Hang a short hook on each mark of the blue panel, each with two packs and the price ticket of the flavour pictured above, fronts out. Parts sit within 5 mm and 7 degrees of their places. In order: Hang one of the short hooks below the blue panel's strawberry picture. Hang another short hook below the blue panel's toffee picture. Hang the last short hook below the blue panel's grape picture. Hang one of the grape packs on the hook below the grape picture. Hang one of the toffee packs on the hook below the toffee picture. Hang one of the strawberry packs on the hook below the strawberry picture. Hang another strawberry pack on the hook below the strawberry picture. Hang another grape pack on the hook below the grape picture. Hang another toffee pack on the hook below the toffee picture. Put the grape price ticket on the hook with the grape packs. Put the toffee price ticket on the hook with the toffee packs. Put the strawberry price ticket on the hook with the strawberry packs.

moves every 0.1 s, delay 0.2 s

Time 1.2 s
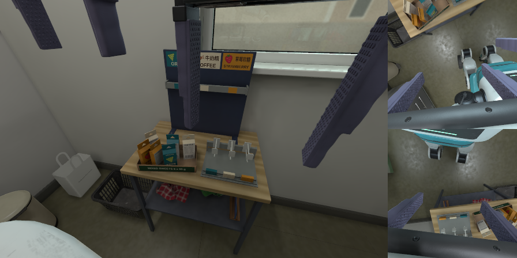C535 R515528283500600500412500548128e567476232 L464506300500600500588500452128e407474266 E529535

hold
R500498500 L500498500
R500492500e500491500 L500491500e500491500
R500483500e500482500 L500483500e499482500
R500477500e500478500 L500477500e500478500
R500473500e499479500 L500474500e503478500
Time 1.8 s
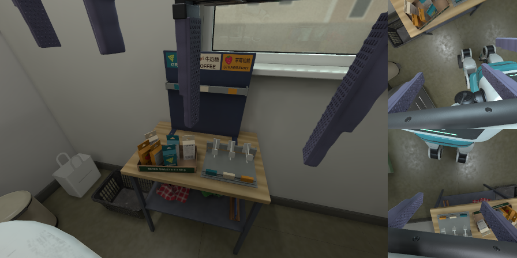C535 R515528283500600500412500548128e567476232 L464505300500600500588500452128e408474266 E529535

R500476500e499479500 L500476500e502479500
R500479500e500479500 L500479500e500479500
R500480500e500479500 L500479500e500479500
R500479500e500479500 L500479500e500479500
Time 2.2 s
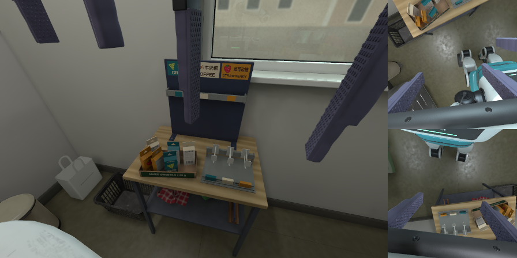C535 R515526283500600500412500548128e567475232 L464504300500600500588500452128e408474266 E529535

R500480500e500479500 L500481500e499480500
R500485500e502480500 L500485500e497481500
R500492500e502486500 L500492500e497487500
R500498500
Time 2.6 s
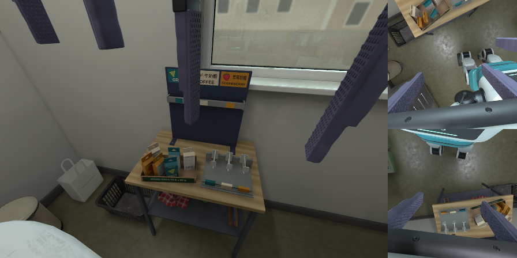C535 R515527283500600500412500548128e567475232 L464505300500600500588500452128e408474266 E529535

hold
hold
hold
hold
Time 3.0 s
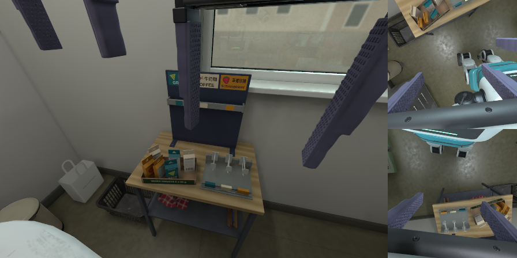C535 R515528283500600500412500548128e568476232 L464506300500600500588500452128e407474266 E529535

B500500503
B500500509
B500500516
B500500524
R499500500 B500500532
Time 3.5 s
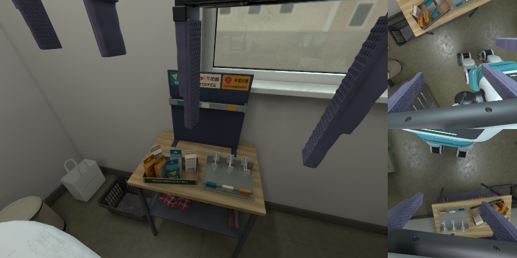C535 R515528283500600500412500548128e567476232 L464506300500600500588500452128e407474266 E529535

L499500500 B500500540
B500500547
B500500553
B500500558
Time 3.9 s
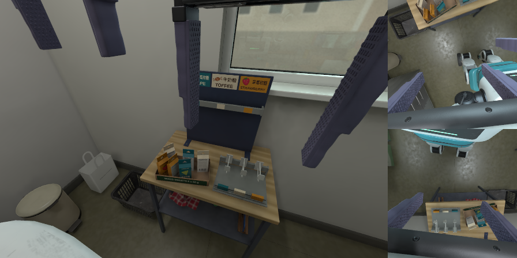C535 R515528283500600500412500548128e567476232 L464506300500600500588500452128e407474266 E529535

B500500564
B500500569
B500500573
R499500500 B500500576
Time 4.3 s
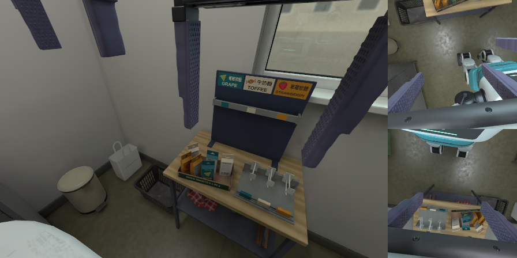C535 R515528283500600500412500548128e567476232 L464506300500600500588500452128e407475266 E529535

B500500579
L499500499 B500500581
B500500583
B500500583
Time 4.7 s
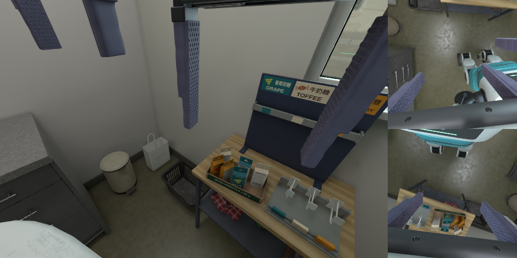C535 R515528284500600500412500548128e567476232 L464506300500600500588500452128e407475266 E529535

B500500582
B500500581
B500500579
B500500577
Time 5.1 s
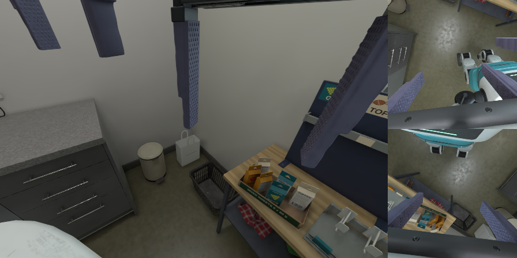C535 R515528284500600500412500548128e567476232 L464506300500600500588500452128e407475266 E529535

B500500574
B500500569
B500500564
L501499500 B500500559
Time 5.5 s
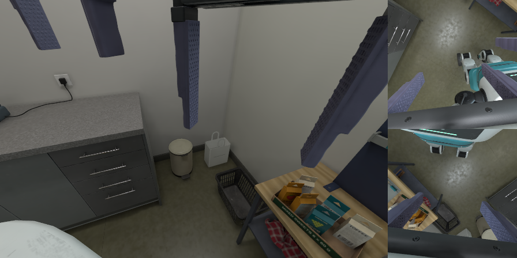C535 R515528284500600500412500548128e567476232 L464506300500600500588500452128e407475266 E529535

B500500553
B500500547
B500500540
R501500500 B500500533
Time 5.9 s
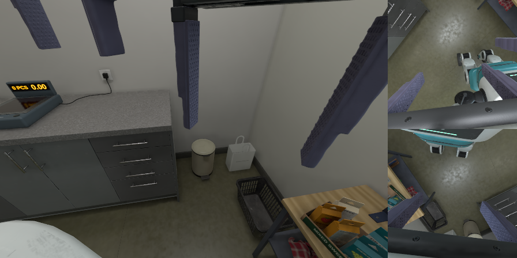C535 R515528284500600500412500548128e567476232 L464506300500600500588500452128e407475266 E529535

B500500525
L501500501 B500500518
R501500500 B500500510
B502500503
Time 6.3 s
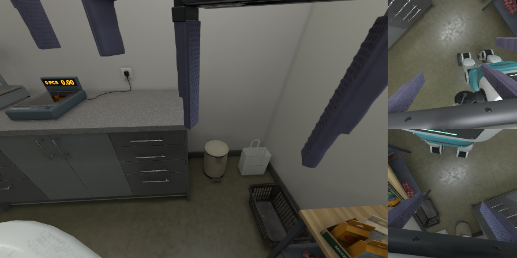C535 R515528284500600500412500548128e567476232 L464506300500600500588500452128e407474266 E529535

B508500501
B518500503
B529500506
B539500508
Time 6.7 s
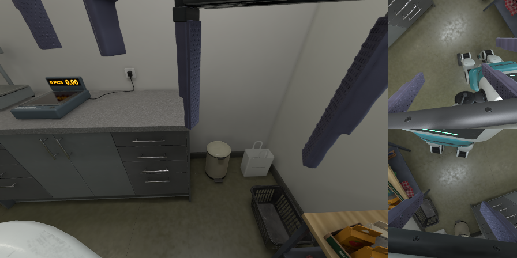C535 R515528284500600500412500548128e568476232 L464506300500600500588500452128e408475266 E529535

R501500502 B548501510
B554501511
B560501512
B564500513
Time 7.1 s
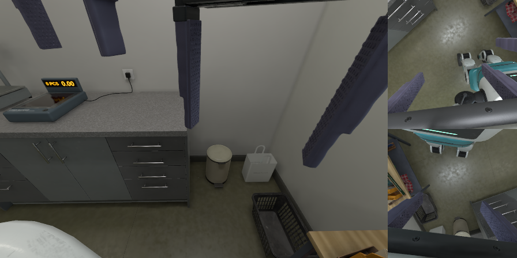C535 R515528284500600500412500548128e568476232 L464506300500600500588500452128e407474266 E529535

B566501514
B567501514
B566501514
B564501513
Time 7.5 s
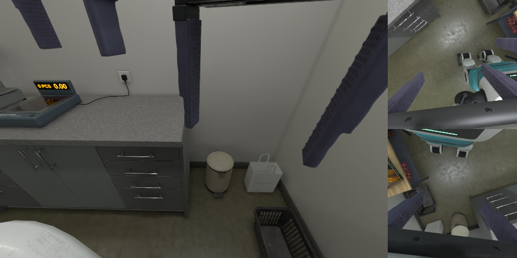C535 R515528284500600500412500548128e567476232 L464506300500600500588500452128e407474266 E529535

B560501512
L500500499 B555500511
B547500510
B539500508
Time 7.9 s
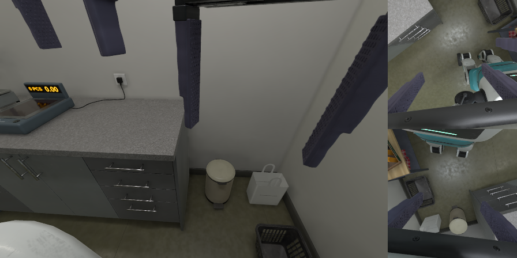C535 R515528283500600500412500548128e567476231 L464506300500600500588500452128e407474265 E529535

B530500506
B521500504
B511500502
B503500499
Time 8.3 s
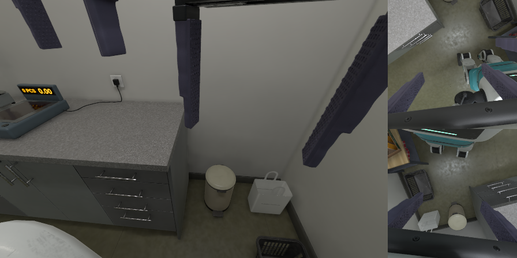C535 R515528283500600500412500548128e567476231 L464506300500600500588500452128e407474265 E529535

B499500492
B499500482
B501500473
B502500465
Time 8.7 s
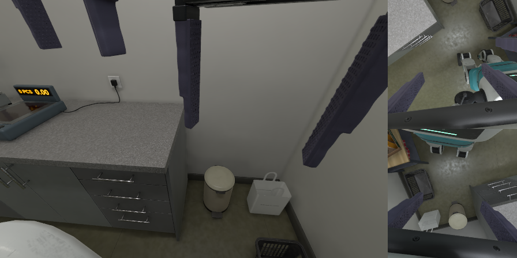C535 R515528284500600500412500548128e568476232 L464506300500600500588500452128e408474266 E529535

L501500501 B502500457
B502500450
R501500499 B502500443
L501500500 B502500437
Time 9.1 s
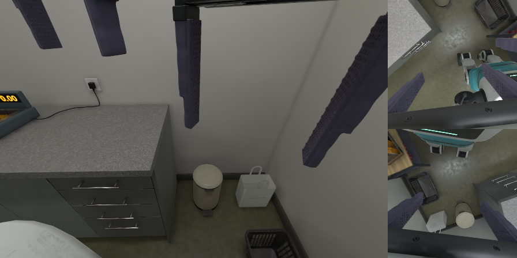C535 R515528284500600500412500548128e568476232 L464506300500600500588500452128e408474266 E529535

B502500432
B502500428
B502500424
B502500421
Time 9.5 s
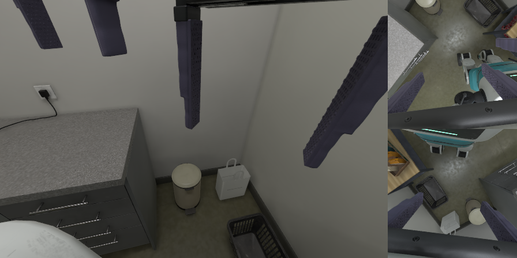C535 R515528283500600500412500548128e568476232 L464506300500600500588500452128e408474266 E529535

L501500500 B502500419
B502500418
B503500419
B503500420
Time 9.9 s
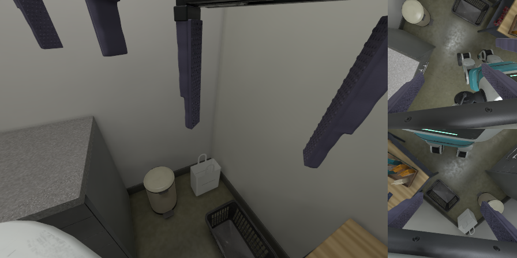C535 R515528283500600500412500548128e568476232 L464506300500600500588500452128e408474266 E529535

B502499422
B502499425
B502500429
B502500434
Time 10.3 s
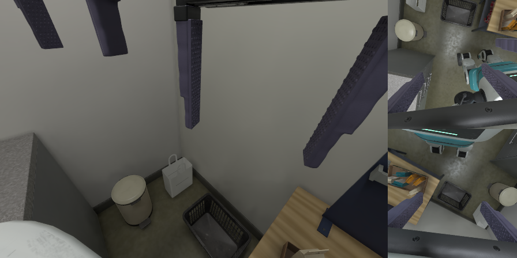C535 R515528283500600500412500548128e568476232 L465506300500600500588500452128e408474266 E529535

B502500440
L499500500 B501500446
B501500453
B501500461
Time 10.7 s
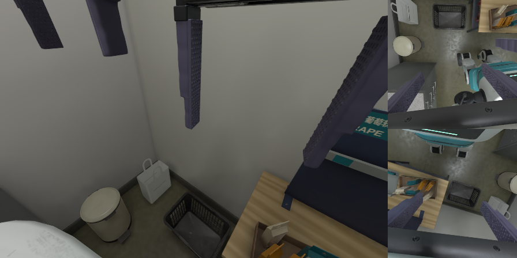C535 R515528283500600500412500548128e568476232 L464506300500600500588500452128e408474266 E529535

R499500500 B501500469
B501500477
L499500499 B501500485
R499500500
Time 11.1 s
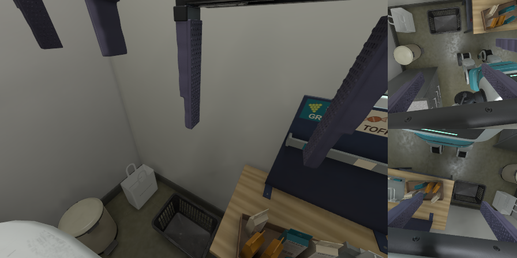C535 R515528283500600500412500548128e568476232 L464506300500600500588500452128e408474266 E529535

hold
hold
hold
hold
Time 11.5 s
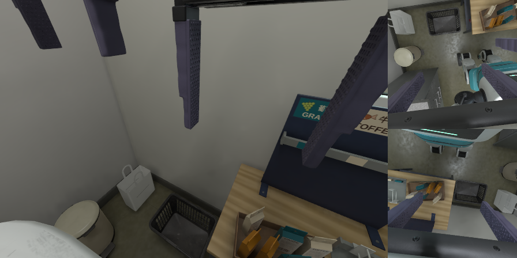C535 R515528283500600500412500548128e568476232 L464506300500600500588500452128e408474266 E529535

E500499
E500488
E500467
E494445
E455455
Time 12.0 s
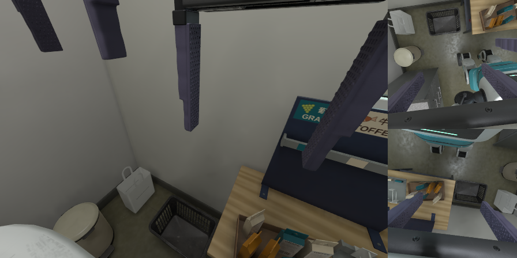C532 R515529283500600500412500548128e567477231 L464507299500600500588500452128e408476265 E529532

E410473
E371491
E348497
E336499
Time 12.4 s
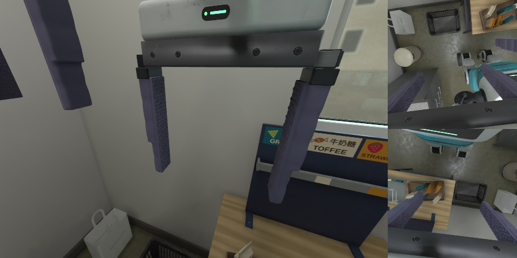C523 R497533284500600500402500520128e563481250 L444511285500600500598500480128e400479235 E512523

E332500
E335500
E377532
E429568
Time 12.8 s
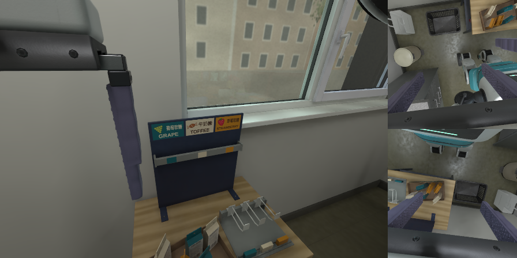C523 R459533267500600500413500451128e531481285 L419511233500600500587500549128e418479167 E471523

E470589
E490582
E497558
hold
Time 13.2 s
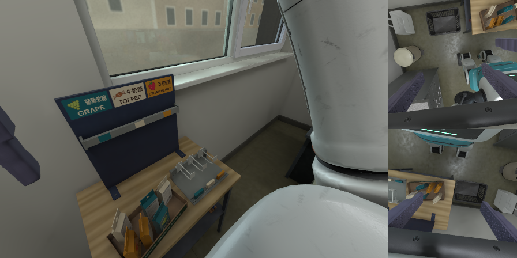C541 R450526258500600500428500431128e515473293 L419503215500600500572500569128e435472150 E457540

hold
hold
hold
hold
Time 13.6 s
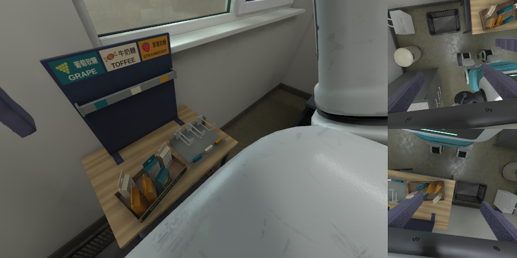C547 R450523259500600500428500431128e515471294 L419501216500600500572500569128e435470151 E456547

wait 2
R503503505500504500460
R507508512499509499460
R514514523498517499460
R519521533498525498500
